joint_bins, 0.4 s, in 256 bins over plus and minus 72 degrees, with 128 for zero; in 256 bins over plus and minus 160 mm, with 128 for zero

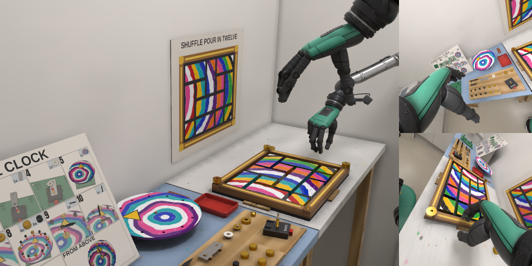R joints 62 97 -85 121 108 -35 -48, 349 -314 71, 0 -1 -100, 57 82 0, 33, tips 15 23 124, 24 70 125, 6 71 126, -10 40 66, -22 39 59. L joints 44 82 -1 130 85 -97 40, 376 309 387, 0 0 -100, -100 0 0, 96, tips 15 12 123, 21 -106 124, 4 -106 125, -13 -107 122, -28 -104 102. Torso joints 302. Base. Camera 364 1119 574, 26 -91 -32, -96 -28 1

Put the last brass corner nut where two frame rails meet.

133 95 138 69 150 93 88 88 128 128 128 128 128 128 128 128 128 128 128 128 128 128 128 128 128 128 128 128 128 128 255 128 128 128 128 128 128 128 128 128 128 128 128 128 128 128 128 128 128 128
